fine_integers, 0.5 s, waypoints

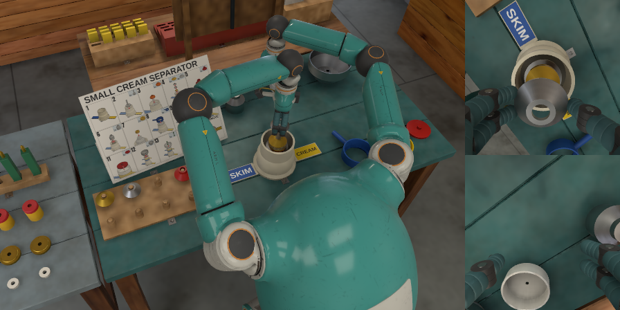R 610 -235 124, 0 0 -100, 63 77 -1, 80, tips 0 -49 145, 12 48 146, -12 48 147. L 396 -120 193, -1 0 -100, 76 -65 -1, 51, tips 0 34 145, 12 -34 146, -12 -34 147. Base. Camera -264 448 1174, 51 -31 -80, -50 -87 2
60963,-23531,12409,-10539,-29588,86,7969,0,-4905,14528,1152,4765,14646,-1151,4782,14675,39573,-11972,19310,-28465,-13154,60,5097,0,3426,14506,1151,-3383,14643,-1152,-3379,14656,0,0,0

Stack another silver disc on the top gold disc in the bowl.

60965,-23490,12429,-10537,-29591,79,8033,0,-4937,14527,1152,4802,14645,-1151,4819,14674,39604,-12227,17848,-28523,-13201,50,3637,0,2757,14377,1151,-2795,14565,-1152,-2878,14576,3,16,-2
